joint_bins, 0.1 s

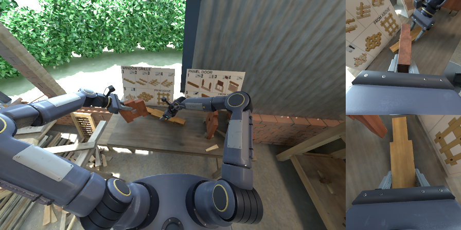R joints 7 68 35 81 130 -29 -20, 588 56 38, 24 51 -83, 91 -42 0, 60. L joints 45 28 35 95 13 45 83, 535 255 201, 38 -60 -71, -90 -42 -14, 24. Torso joints 561. Base. Camera 49 0 719, 62 -2 -78, -2 -100 0

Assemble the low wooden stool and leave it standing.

128 125 129 129 129 126 129 116 128 128 128 128 128 128 128 1 128 128 128 128
